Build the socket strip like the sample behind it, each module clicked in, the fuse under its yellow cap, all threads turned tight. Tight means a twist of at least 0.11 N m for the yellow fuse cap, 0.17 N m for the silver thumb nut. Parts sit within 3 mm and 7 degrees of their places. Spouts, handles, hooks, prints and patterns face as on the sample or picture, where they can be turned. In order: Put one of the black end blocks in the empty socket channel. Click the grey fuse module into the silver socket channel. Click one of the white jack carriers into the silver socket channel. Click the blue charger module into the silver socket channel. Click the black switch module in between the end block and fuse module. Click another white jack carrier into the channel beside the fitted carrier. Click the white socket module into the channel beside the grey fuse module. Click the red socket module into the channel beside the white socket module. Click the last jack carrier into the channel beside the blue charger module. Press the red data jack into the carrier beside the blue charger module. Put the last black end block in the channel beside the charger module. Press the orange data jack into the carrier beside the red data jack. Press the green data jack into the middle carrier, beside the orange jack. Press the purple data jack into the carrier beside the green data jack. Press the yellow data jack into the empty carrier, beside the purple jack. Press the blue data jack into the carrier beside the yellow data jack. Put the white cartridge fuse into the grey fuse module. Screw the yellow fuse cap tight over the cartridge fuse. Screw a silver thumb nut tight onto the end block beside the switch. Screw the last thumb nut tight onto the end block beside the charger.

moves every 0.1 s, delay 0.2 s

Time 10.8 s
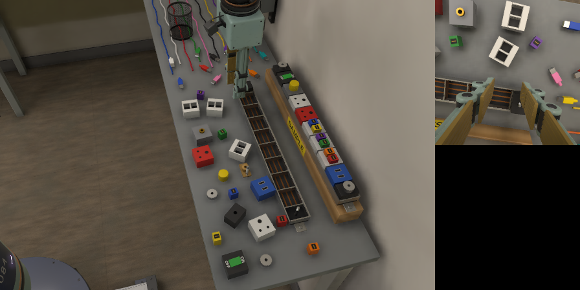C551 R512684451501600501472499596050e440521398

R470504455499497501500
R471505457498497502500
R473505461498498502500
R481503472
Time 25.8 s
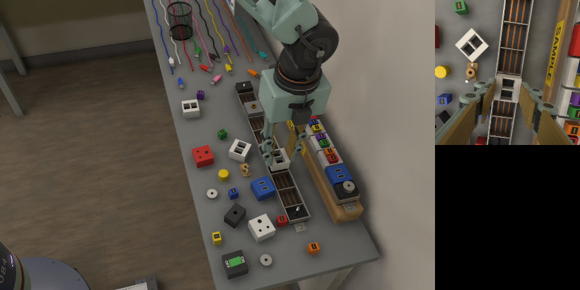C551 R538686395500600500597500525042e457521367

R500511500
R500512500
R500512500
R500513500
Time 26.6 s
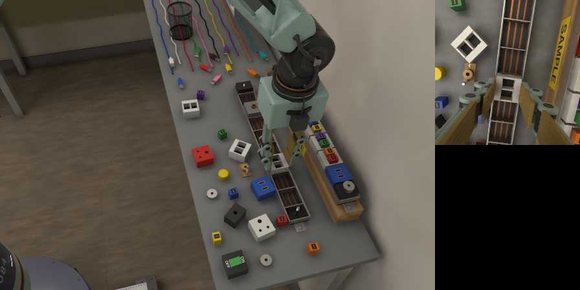C551 R538691395500600500597500525042e459524368

hold
R500513500
R500508500
R500504500
R500500500
R500499500
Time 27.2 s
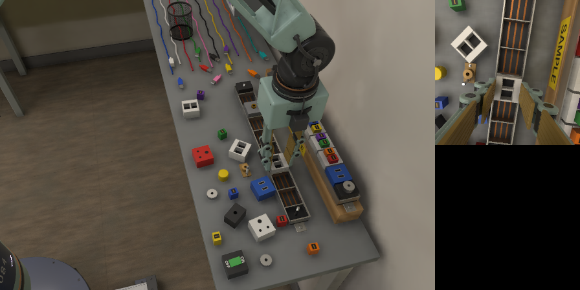C551 R538691395500600500597500525042e459524368

hold
hold
R500499500500500500510
hold
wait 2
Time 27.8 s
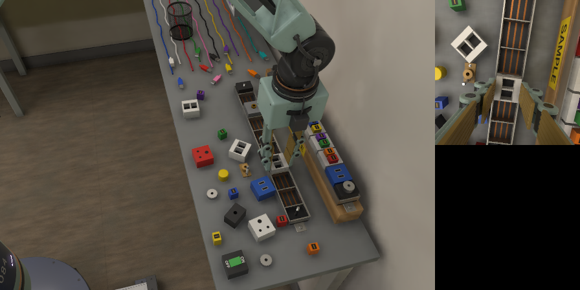C551 R538691395500600500597500525042e459523368

hold
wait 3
R500493500
R499487499
R495487491500497500500
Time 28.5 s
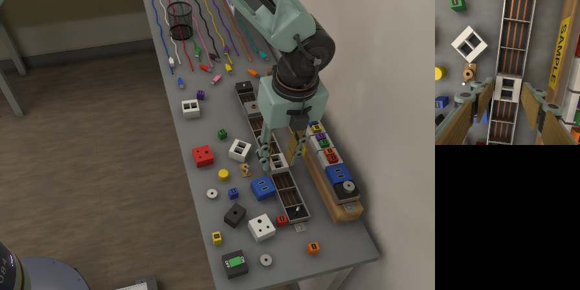C551 R538691395500600500597500525053e459523368

R489493481500494500500
R482498468500491500500
R478499462500489500500
R481503468500491501500
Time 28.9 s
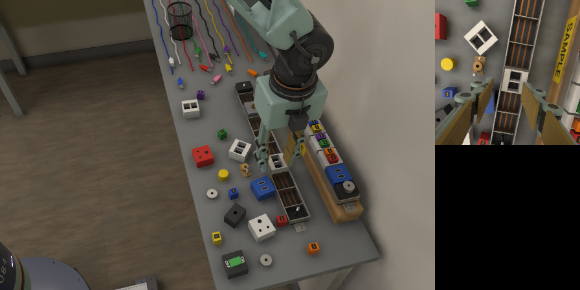C551 R535687389500600500595500530053e456520365

R488504481500494501500
R495503492
hold
hold
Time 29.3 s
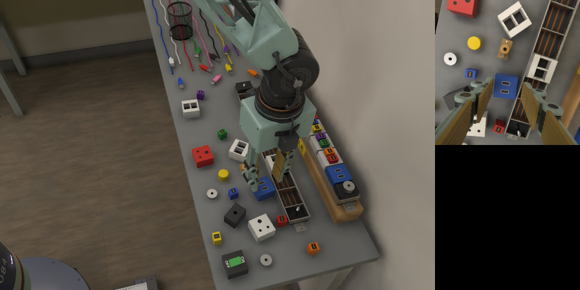C551 R529687378501600501591499541053e452515358

hold
R500502500
R500504500
R500507500
